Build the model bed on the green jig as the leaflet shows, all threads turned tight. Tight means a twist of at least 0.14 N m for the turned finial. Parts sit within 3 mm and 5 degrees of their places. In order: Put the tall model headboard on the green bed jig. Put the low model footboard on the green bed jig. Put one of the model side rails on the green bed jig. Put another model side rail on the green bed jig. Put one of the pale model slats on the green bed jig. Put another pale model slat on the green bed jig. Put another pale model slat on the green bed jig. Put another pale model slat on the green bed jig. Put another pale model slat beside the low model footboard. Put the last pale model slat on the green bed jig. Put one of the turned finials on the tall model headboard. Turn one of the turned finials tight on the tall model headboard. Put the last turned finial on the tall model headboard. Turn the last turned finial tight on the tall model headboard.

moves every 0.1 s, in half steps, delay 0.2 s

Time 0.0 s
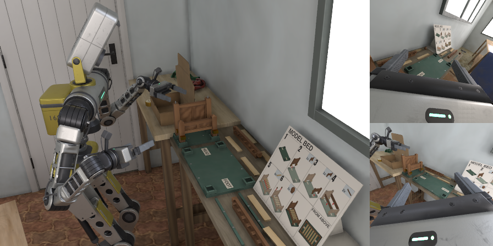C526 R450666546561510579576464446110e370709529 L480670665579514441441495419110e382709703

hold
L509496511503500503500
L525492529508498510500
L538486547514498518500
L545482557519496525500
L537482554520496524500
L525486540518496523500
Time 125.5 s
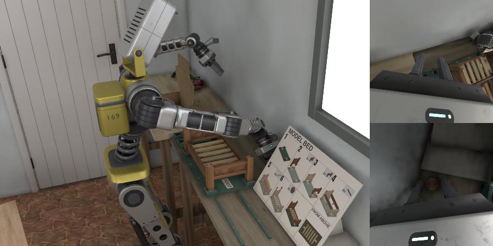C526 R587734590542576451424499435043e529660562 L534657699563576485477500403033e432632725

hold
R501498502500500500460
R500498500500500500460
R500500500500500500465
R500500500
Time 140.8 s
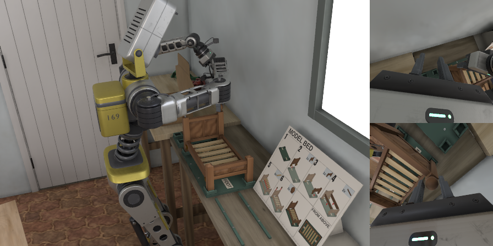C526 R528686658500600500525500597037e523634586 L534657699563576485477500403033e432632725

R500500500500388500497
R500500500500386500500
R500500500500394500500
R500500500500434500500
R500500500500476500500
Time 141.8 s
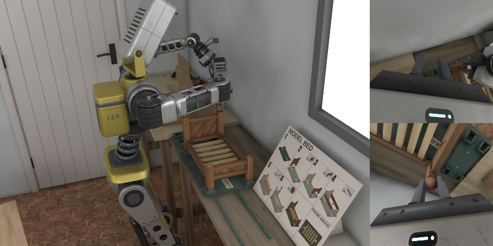C526 R528686658500600500416500555028e522634586 L534657699563576485477500403033e432632725

R500500500500508500496
R500500500500546500500
R500500500500588500500e502508499
R500500500500610500500
R500500500500614500500
R500500500500612500500
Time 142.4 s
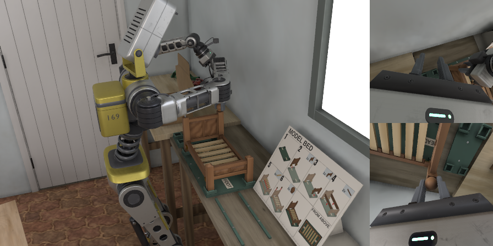C526 R528686658500600500439500579028e522634586 L534658699563576485477500403033e432633725

R500500500500612500500
R500500500500614500500
R500500500498614501500
R500500500498612501500
R500500500498612501500
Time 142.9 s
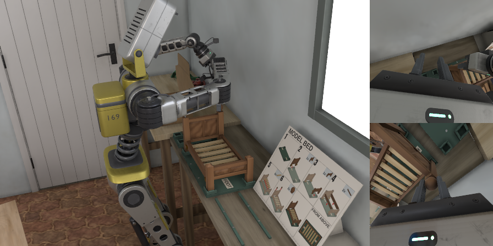C526 R528687658500600500538500592028e523635586 L534657699563576485477500403033e432633725

R499500498500612500500
R499500498500614500500
R500500500498614501500e499508503 Le501500502
R498500501498612501500
R498500501500612500500
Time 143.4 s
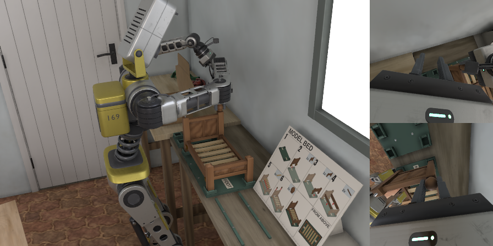C526 R528687658500600501599500513028e523635586 L534658699563576485477500403033e432633725

R499500498500612500500
R499500498500614500500
R500500500498614501500
R498500501498612501500
R498500501500612500500
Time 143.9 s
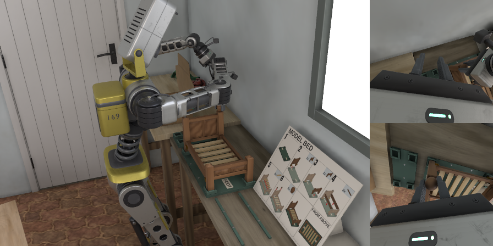C526 R528687658500600500561500421028e523636586 L534658699563576485477500403033e432633725

R499500498500614500500
R500500500500614500500
R498500501500612500500
R498500501500612500500e499508503
R500500500500614500500
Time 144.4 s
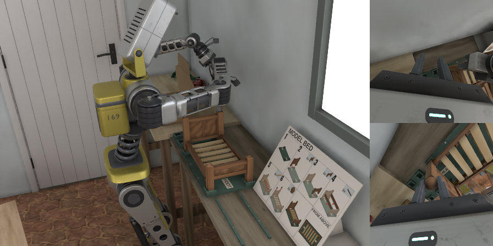C526 R528687658500600500462500408028e522636586 L534657699563576485477500403033e432633725

R500500500500606500500
R500500500500566500500
R500500500501524502500
hold
hold
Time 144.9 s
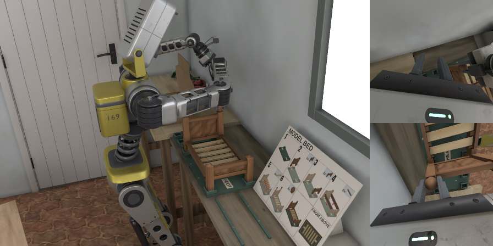C526 R528687658500600500404500473028e522637586 L534657699563576485477500403033e432633725

R500500500500500500510
R500500500500500500509
hold
hold
R500500500500476500500
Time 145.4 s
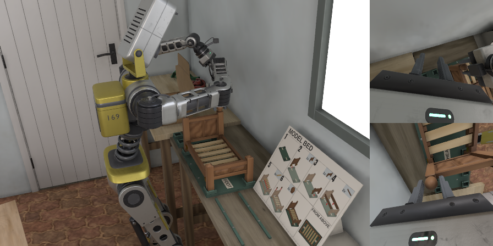C526 R528687658500600500403500475038e522637586 L534657699563576485477500403033e432633725

R500500500500430500500
R500500500500398500500
R500500500500388500500
R500500500500388500500
R500500500500388500500
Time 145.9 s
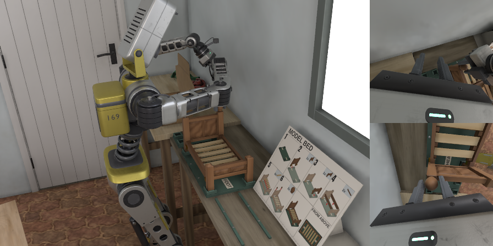C526 R528687658500600500423500436037e522637586 L534657699563576485477500403033e432633725

R500500500502388499500
R500500500502386499500
R500500500500386500500
R500500500500388500500
R500500500500388500500
